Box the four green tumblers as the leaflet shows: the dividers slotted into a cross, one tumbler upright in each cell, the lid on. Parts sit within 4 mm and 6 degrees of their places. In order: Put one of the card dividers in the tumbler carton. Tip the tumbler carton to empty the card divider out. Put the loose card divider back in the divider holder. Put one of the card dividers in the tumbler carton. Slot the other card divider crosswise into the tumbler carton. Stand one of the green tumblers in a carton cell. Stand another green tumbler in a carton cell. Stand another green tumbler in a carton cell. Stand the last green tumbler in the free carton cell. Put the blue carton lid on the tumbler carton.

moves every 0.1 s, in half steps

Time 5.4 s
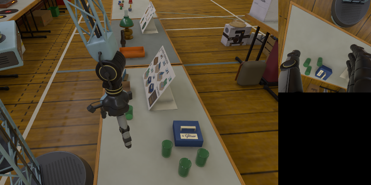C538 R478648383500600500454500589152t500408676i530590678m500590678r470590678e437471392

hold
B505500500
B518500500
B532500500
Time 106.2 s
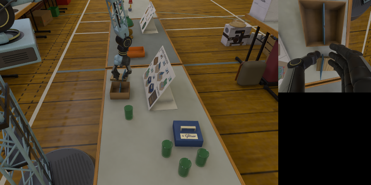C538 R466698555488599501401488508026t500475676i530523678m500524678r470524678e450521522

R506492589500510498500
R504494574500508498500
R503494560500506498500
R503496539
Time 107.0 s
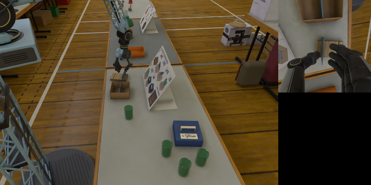C538 R467696575489599501402489515026t500475676i530523678m500524678r470524678e442525531

hold
hold
R500512500t500502500i500498500m500498500r500497500
R500528500500502500500t500505500i500495500m500495500r500494500
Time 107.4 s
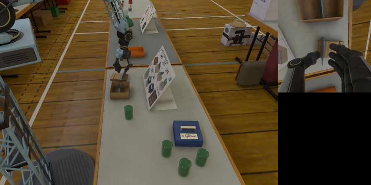C538 R467698575489599502402489516024t500475676i530523678m500523678r470522678e442526531

R498544500
R498550500t500505500i500495500m500495500r500494500
R498542498t500505500i500495500m500495500r500494500
R500528498t500505500i500495500m500495500r500494500
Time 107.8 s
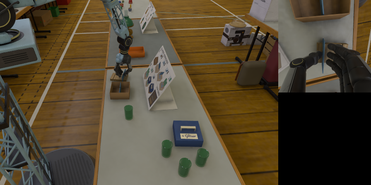C538 R467707575489599501402489516013t500481676i530517678m500517678r470515679e443534532

Rt500505500i500495500m500495500r500494500
R500504500t500505500i500495500m500495500r500494500
Rt500505500i500495500m500495500r500494500
Rt500505500i500495500m500495500
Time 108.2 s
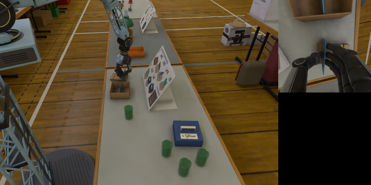C538 R467708575489599502402489516002t500486676i530511678m500511678r470509679e443536532

Rt500499500i500495500m500495500r500499499
Rt500504498i500498499m500498499r500496498
Rt500510496i500496498m500497498r500493497
Rt500515493i500495497m500496497r500491497
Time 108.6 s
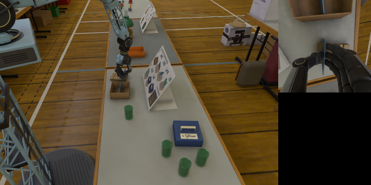C538 R467708575489599502402489516000t500487676i530509678m500509678r470508678e443536532

R500496500
R500486500t500514494i500494497m500494498
R500472498500504500500i500493497r500491496e496474499
R500456492502518500500e497456495
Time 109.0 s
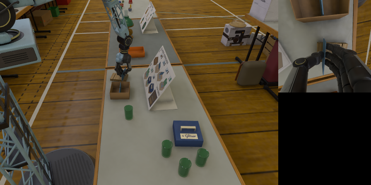C538 R467704575490599502402489519000t500487675i530509678m500509678r470508678e443533532

R497446483504534501500e498440489
R493450462504550499500e504434480
R488460443504558499500
R487468430504560499500
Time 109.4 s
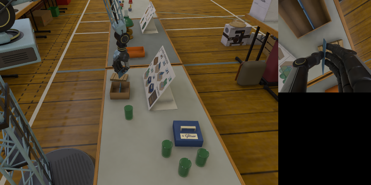C538 R466695566493599509416489553000t500487675i530509678m500509678r470508678e444520528

R485472426502560498500
R484474424502560498500
R483474426502560498500
R486476424503560496500
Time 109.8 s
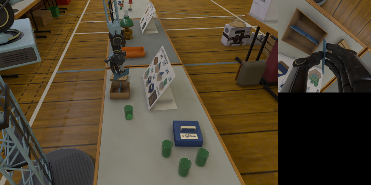C538 R463689550500599513447489584000t500487675i530509678m500509678r470508678e449509518

R486480424501558496500
R487494430500556498500
R487506441500552498500e542504449
R490514453500542498500e541516455
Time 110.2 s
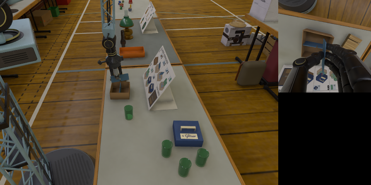C538 R460688536508599512485489598000t500487675i530509678m500509678r470508678e457506507

R494516466501534496500e530520471
R495514481500522498500e517516485
R496510491498512500500e509512494
R499504496500506500500e505506497
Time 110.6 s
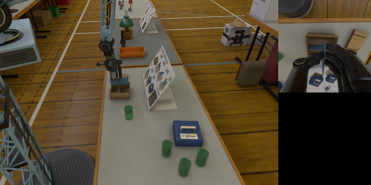C538 R459691532511599511498489599000t500487675i530509678m500509678r470508678e462509503

R500502498e502502498
R498500498e503502496
hold
hold
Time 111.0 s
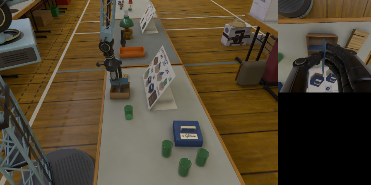C538 R459691532511599511500489599000t500487675i530509678m500509678r470508678e462509502

hold
R502510500502498498500
R502520500503496496500
R500520500503496496500
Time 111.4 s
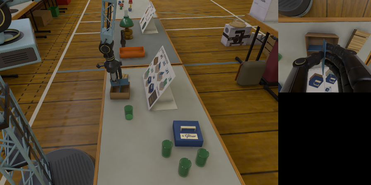C538 R459694532512598512498488599000t500487675i530509678m500509678r470508678e464512501

R498514502
R496510501
R496508499
R496506499
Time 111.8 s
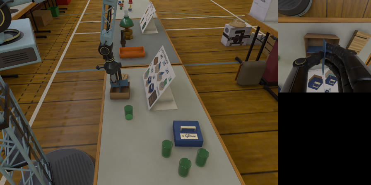C538 R459696532513598513497487599000t500487675i530509678m500509678r470508678e466515500

R496506499
R498506500
R498506500
R500508500
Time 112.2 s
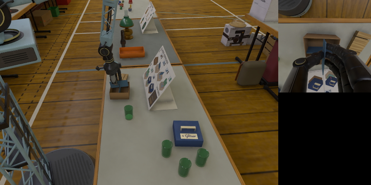C538 R458697532513598513497487599000t500487675i530509678m500509678r470508678e466517500

R500512498502500502500
R505516495501500506500
R507520493500500508500
R507524495500500510500
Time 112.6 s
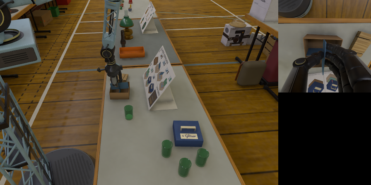C538 R459701531508599513498487599000t500487675i530509678m500509678r470508678e468520499

R505526497500500510500
R507528497500500510500
R504528499500500508500
R502524500
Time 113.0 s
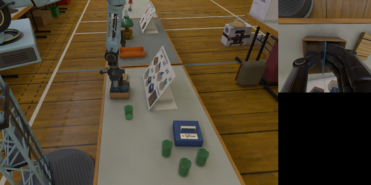C538 R460706530502599513499487599000t500487675i530509678m500509678r470508678e469525499

R500520500
R500514500
R500508500
R500504500
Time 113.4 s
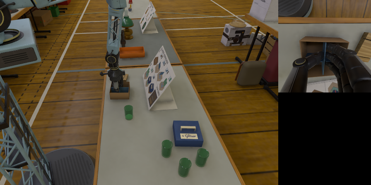C538 R460710531502599513499487599000t500487675i530509678m500509678r470508678e470528499

hold
hold
R500500500t500510495i500495498m500496498r500494497
R500498500t500504498i500498499m500499499r500498499
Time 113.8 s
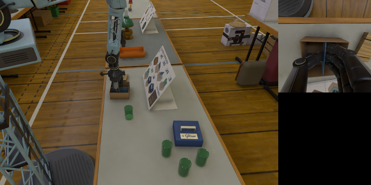C538 R460710531502599514499486599000t500487675i530509678m500509678r470508678e470528499

Rt500499500i500501500m500501500r500501500
hold
Rt500499500i500501500m500501500r500501500
Rt500499500i500501500m500501500
Rt500497500i500503500m500503500r500503500
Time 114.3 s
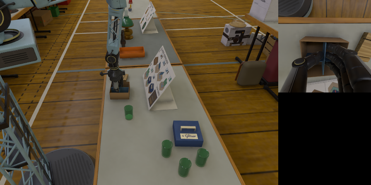C538 R460709531502599514499486599002t500485676i530511678m500511678r470510679e470528499

Rt500493500i500507500m500507500r500508500
Rt500493500m500507500r500509499
Rt500496500
R500498500t500500501i500501500m500502500r500502500
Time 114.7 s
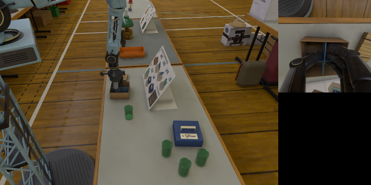C538 R460709531502599514499486599015t500479676i530518678m500517678r470518678e470528499

R500488500t500498500i500503500m500504500r500503500
R500476498t500494500i500507500m500507500r500506500
R506460481498498502500t500491499i500510500m500510500r500509500e496458489
R516450458496496501500t500489500i500512500m500511500r500511500e495444483
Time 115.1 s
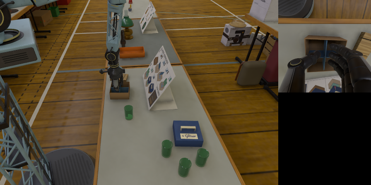C538 R461703528501599513498487599028t500474676i530525678m500525678r470525678e469523498

R529454432494494501500t500488500i500512500m500511500r500512500e502446470
R534464415494494501500t500487500i500512500m500512500r500512500e508454459
R536470407494494501500t500487500i500512500m500512500r500512500
R536470405494494501500t500487500i500512500m500512500r500512500
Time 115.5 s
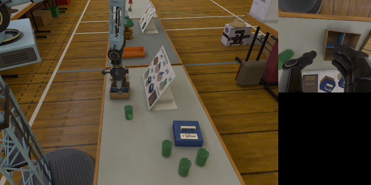C538 R467696512501600509494491599052t500462676i530537678m500537678r470537678e471513489

R536470405494494501500t500487500i500512500m500512500r500512500
R538470405494494501500t500490500i500509500m500509500r500510500
R536470405494494501500r500506500
R536472405494494499500
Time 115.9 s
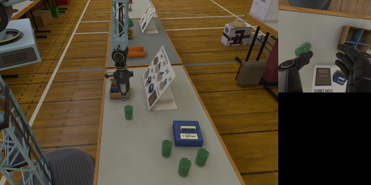C538 R476689490500600505489495599076t500449676i530549678m500549678r470549678e473505477

R535480411494494499500
R532492416494494501500
R527506432494496501500
R520516447494496499500
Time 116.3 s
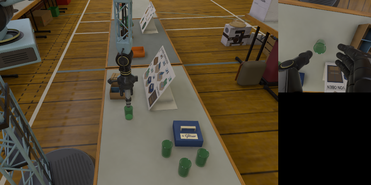C538 R481687474500600502485498599077t500449676i530549678m500549678r470549678e475503468

R512518468
R508514481
R503508493
hold
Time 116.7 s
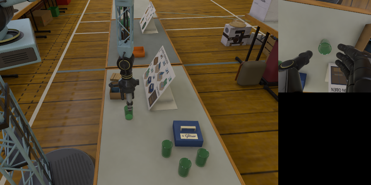C538 R483691469500600500484500599077t500449676i530549678m500549678r470549678e477506466

R500500500
hold
R498502500t500501500i500499500m500499500r500499500
R498510500500500502500t500505500i500495500m500495500r500495500
R498522500t500508500i500492500m500492500r500492500
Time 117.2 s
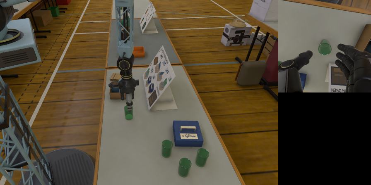C538 R483691469500600500484500599076t500449676i530548678m500548678r470548678e477507466

R498538500t500511500i500489500m500489500r500489500
R498550500t500512500i500488500m500488500r500488500
R498542500t500512500i500488500m500488500r500488500
R498526500t500512500i500488500m500488500r500488500
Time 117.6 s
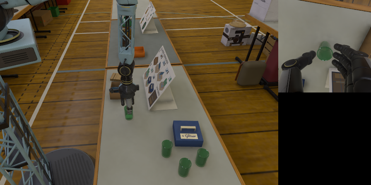C538 R483700469499600500484500599051t500461676i530535678m500536678r470535678e480515466

R500512500t500501500i500501500m500500499r500501500
Rt500504498i500501499m500498499r500502499
R500504500t500508497i500501499m500495498r500501499
Rt500510497i500497499m500494499r500497499
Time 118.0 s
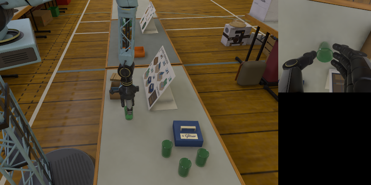C538 R483702469500600500484500599050t500463676i530533678m500536678r470533678e480517466

Rt500511498i500495500m500491499r500495500
Rm500490499
R500500500m500489498
R500490500t500509498i500497499m500487498r500497499
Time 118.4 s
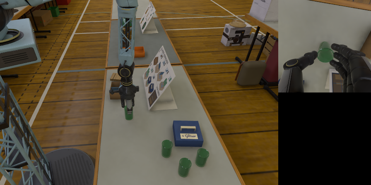C538 R483702469500600500484500599048t500466675i530528677m500538678r470529677e480517466

R500478502500498500500t500509498m500486498
R496460520500490500500
R492450541500480500500
R487452569500474500500
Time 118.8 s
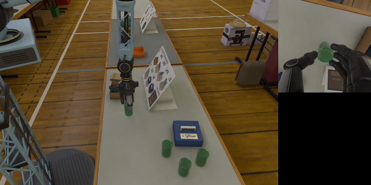C538 R482694473500600500476500597048t500466675i530526676m500538679r470527676e477510470

R483462588500470500500
R482470598498470500500
R482470598498470500500
R479470600500470500500
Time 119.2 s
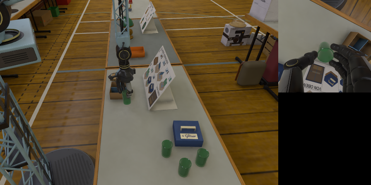C538 R478687493500600500456500590048t500466675i530526676m500538679r470527676e467503489

R482470596500470500500
R483476592500472502500e448484574
R484484586500476502500e451492566
R486494573502480500500e461500554
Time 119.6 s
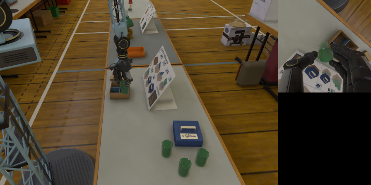C538 R475683511499600500440500580048t500466675i530526676m500538679r470527676e456499504

R490502555502482500500e474506540
R493504535500486500500e485508524
R496506522500492500500e493508513
R498504510
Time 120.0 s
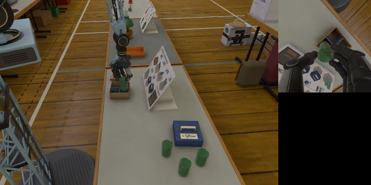C538 R473683522499600500431500572048t500466675i530526676m500538679r470527676e452501511

R500500502
hold
hold
R502512498502498500500
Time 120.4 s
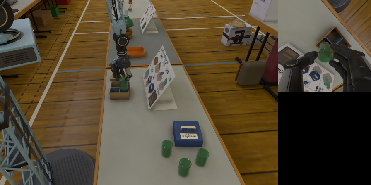C538 R473683522499600500430499572048t500466675i530526676m500538679r470527676e452501511

R502528498504498503500
R503550496
R502564500m500485496r500499500
R498560500
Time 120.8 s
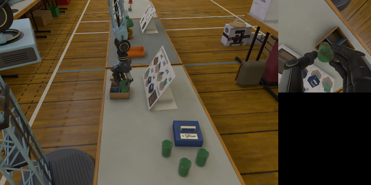C538 R473693522498600501430497571048t500466675i530526676m500538679r470527676e457510509

R500544500
R500528498
R500518500
hold
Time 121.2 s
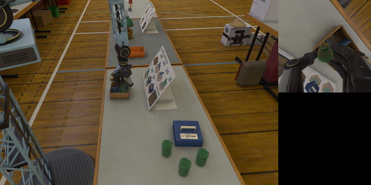C538 R473701522498600501430497571048t500466675i530526676m500537678r470526676e460517510

R500502500
hold
hold
Rt500507499m500489498
R500498500t500502500m500496500
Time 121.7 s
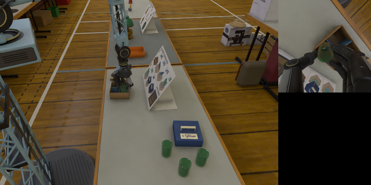C538 R473701522498600502430497571048t500466675i530526676m500537678r470526676e460517510

R500496500t500499500m500501500
Ri500501500r500501500
Rt500499500i500502500r500502500
Rm500501500
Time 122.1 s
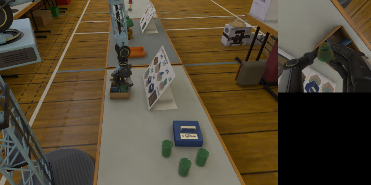C538 R473700522498600502430497571052t500464676i530527676m500539678r470527676e460517510

Rt500497500i500504500m500503500r500504500
Rt500492500i500510501m500507500r500510501
Rt500490500i500514501m500509500r500514501
Ri500512501m500506500r500513501
